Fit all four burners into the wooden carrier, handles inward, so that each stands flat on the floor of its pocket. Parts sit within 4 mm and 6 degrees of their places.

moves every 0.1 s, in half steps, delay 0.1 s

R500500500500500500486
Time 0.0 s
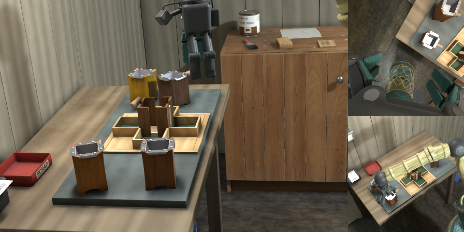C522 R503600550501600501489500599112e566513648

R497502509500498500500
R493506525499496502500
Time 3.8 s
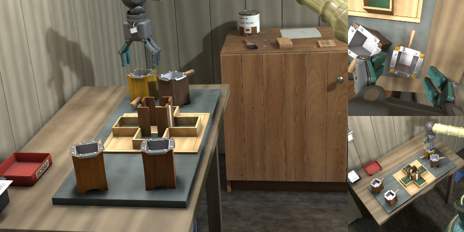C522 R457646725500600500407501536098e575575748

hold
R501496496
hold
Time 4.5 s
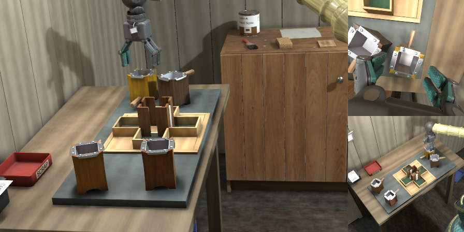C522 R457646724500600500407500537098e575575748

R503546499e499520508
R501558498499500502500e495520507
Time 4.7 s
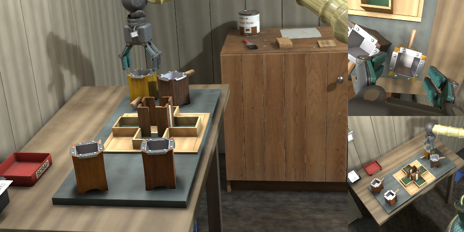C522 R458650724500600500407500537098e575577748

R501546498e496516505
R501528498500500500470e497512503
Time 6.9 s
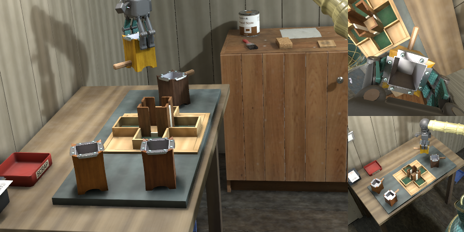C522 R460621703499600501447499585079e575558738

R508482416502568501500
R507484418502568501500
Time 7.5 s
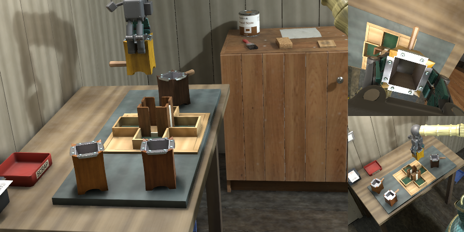C522 R462617676501600504522496597079e571541721

R506498422501568498500e482456430
R505502425503568499500e484460431
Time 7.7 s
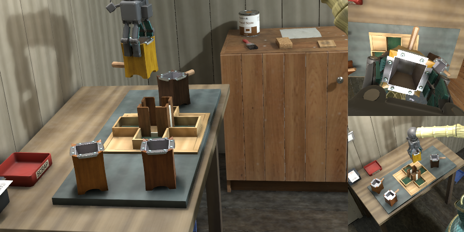C522 R463617667502600504547495588079e569536714

R505504425501568498500
R505508425501566498500
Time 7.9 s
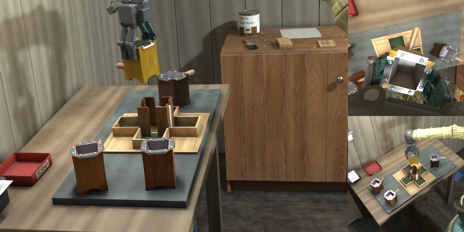C522 R463617659504600505568494573079e567532706

R507512426500568500500e486468430
R508518429500568500500e487474434
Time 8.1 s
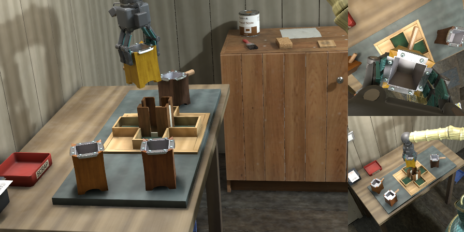C522 R464619651506600504584493553079e565527697

R509526431498568499500e488478432
R508536435498564499500e488482432
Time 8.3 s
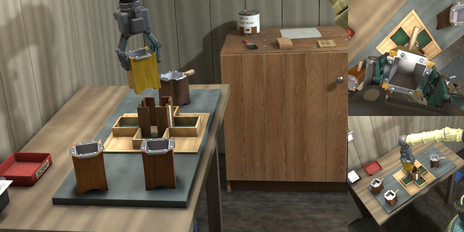C522 R465621643507600503595493530079e564524690

R508550448500556500500e484488442
R507558462500544500500e482496455
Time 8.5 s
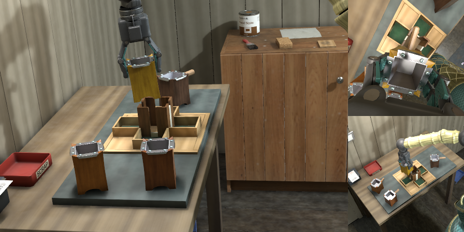C522 R465625636508600500600492505079e563522682

R504550482498526499500e484502478
R503532497498510499500e489506494
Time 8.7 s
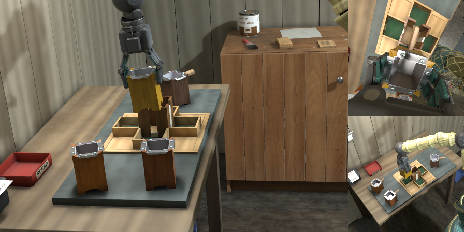C522 R466632631508600499599492487079e560522676

R503516503e496504501
R502506501e499502502
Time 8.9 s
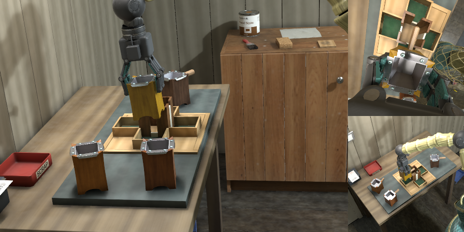C522 R466636631508600498598492483079e559522676

hold
hold
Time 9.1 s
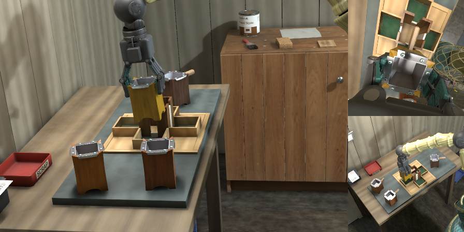C522 R466637631508600498598492483079e559523676

R500498500
hold
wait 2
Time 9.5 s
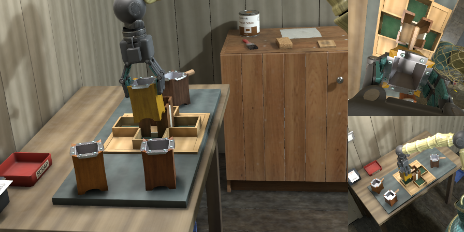C522 R466637631508600498598492483079e559523676

hold
R502498501
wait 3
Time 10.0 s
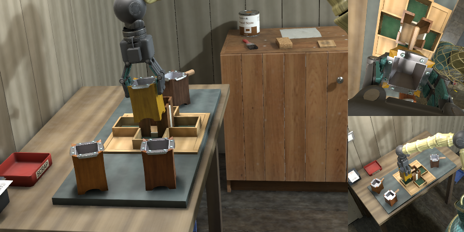C522 R467637631508600498598492483079e559523676

R499506502502502501500
R499516504
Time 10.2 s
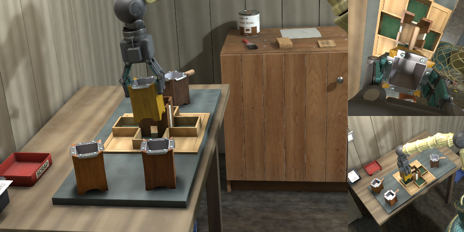C522 R466637631508600498598492483079e559523676

R499532502
R501542503e482514502
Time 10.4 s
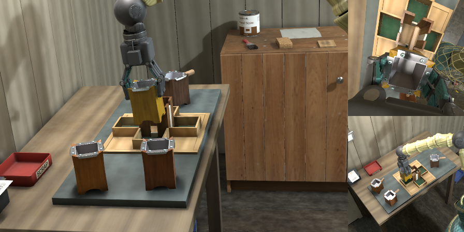C522 R466640632508600499598492482079e558523675

R501542503e482514504
R501534503e485512501
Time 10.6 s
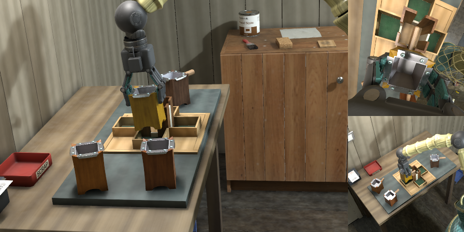C522 R466645632508600499598492482079e556524675

R499524502e488510498
R496516501e490508499
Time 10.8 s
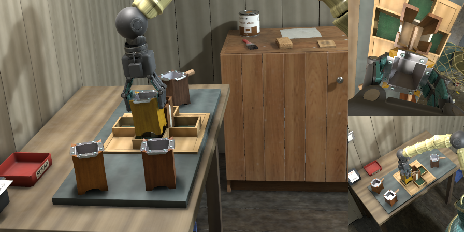C522 R466648633508600499598492482079e554526675

R493512502e491506497
R496514501501500503500e495504496
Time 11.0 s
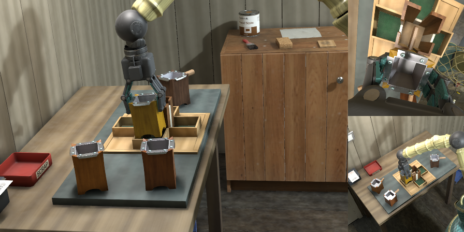C522 R466650633508600499598492482079e553527675

R504518499502500507500
R511524498502500511500
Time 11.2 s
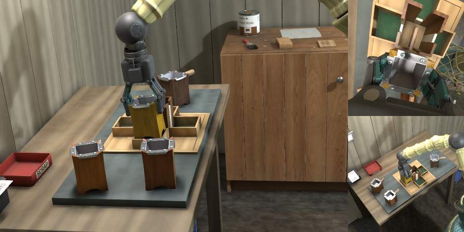C522 R466652633507600499598493482079e552527675

R512522496503500510500
R508520496502500507500
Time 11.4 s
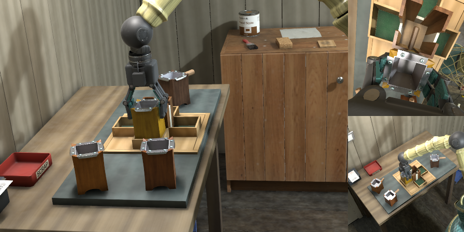C522 R467655633502600500598498482079e554526674

R503514497
R502508501
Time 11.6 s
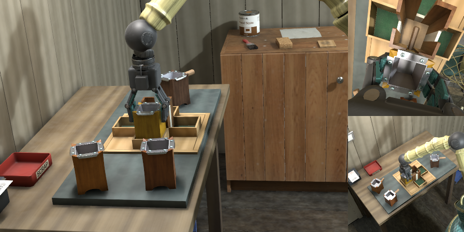C522 R467657632500600501598500482079e554525672

hold
hold
R500502500500500500518
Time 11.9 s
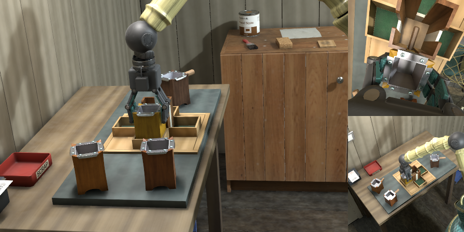C522 R467658632500600500598500482079e553526672

R500500500
hold
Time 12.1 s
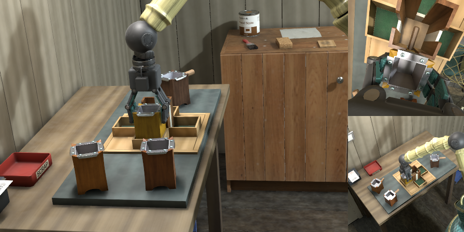C522 R467658632500600500598500482080e553526672

R503494499
R503480499
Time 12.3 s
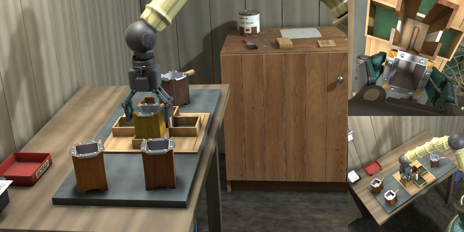C522 R467658632500600500598500482098e553526672

R500462500e517488512
R499432497e530480517
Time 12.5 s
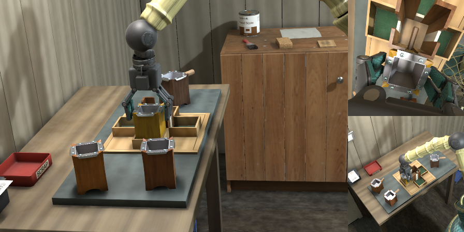C522 R468656632500600500598500482098e554525672

R498406495e540474512
R488402479500496500500
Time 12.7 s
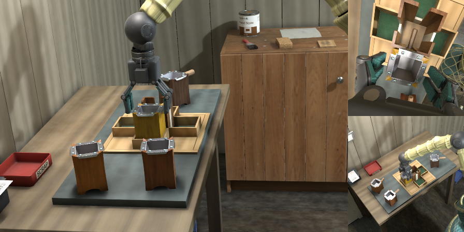C522 R467649632500600500598500482098e557523674

R475416457500492500500
R456456432500488500500
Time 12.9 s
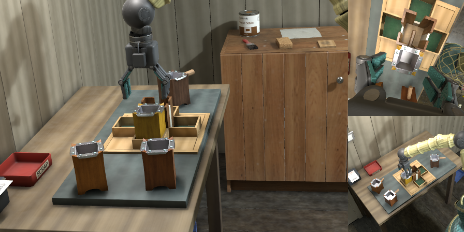C522 R466638631499600500599501483098e561520674

R443494414500484500500e445526451
R438514404500482500500e432540447
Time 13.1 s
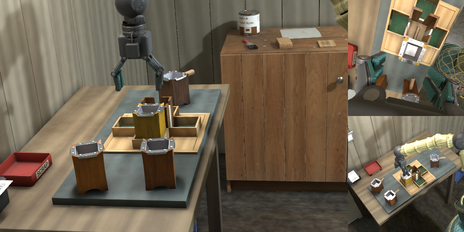C522 R462632624499600500599501487098e560520669

R437522406500482500500
R439524407500482500500
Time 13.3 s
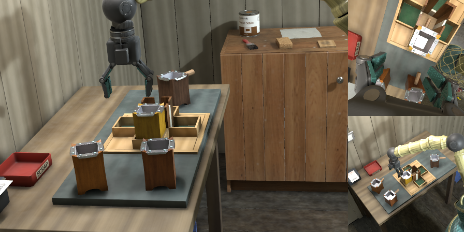C522 R455633613500600500600500494098e552525664

R440526405499482502500
R439530407499482502500e439554438
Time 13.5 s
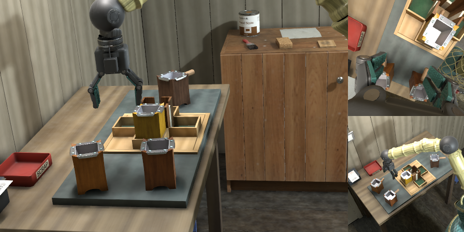C522 R448635603500600500600500501098e545530656

R441528409499482502500e441560439
R445528420499486502500e448558442
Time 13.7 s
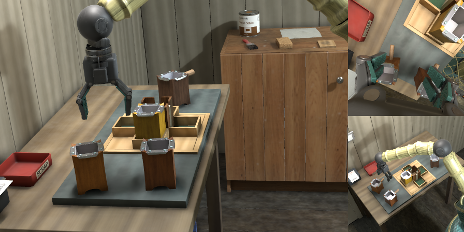C522 R442638593500600500600500508098e538535649

R456526432499488502500
R473522457499492502500
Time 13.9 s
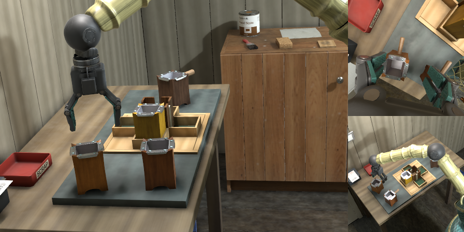C522 R435641584500600501599500514098e532542642

R488520481497496501500
R496512494
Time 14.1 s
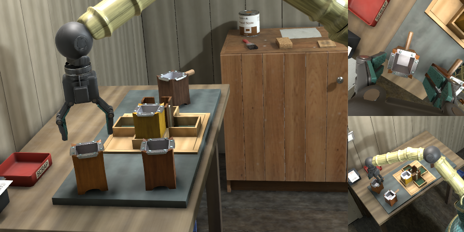C522 R432644579500600501599500517098e529546638

hold
hold
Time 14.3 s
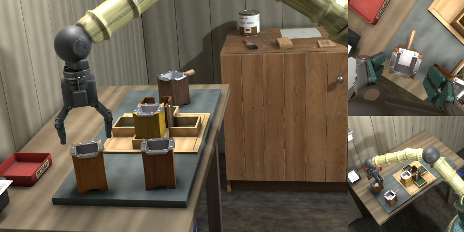C522 R432645578500600500598500518098e528547637

hold
R500516500
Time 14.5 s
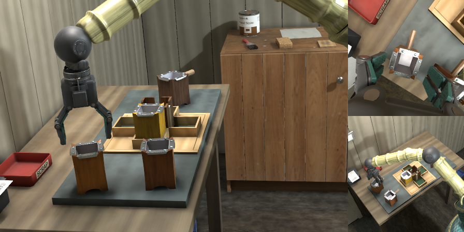C522 R432646578500600500598500518098e528547637

R500534500
R500552500502498501500
